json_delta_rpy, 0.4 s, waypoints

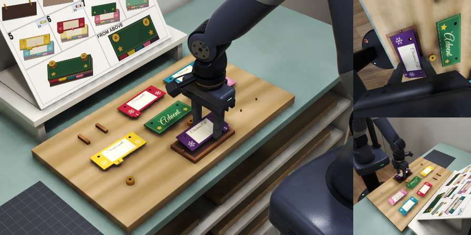R 390 142 60, 2 0 -100, 98 20 2, 49. Camera -330 701 843, 64 -43 -64, -57 -82 -2

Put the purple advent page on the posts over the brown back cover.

{"arm": {"position": {"x": -0.2, "y": -0.1, "z": -9.8}, "rotation": {"roll": 0.1, "pitch": 0.5, "yaw": -0.1}, "grip": 0.38}}
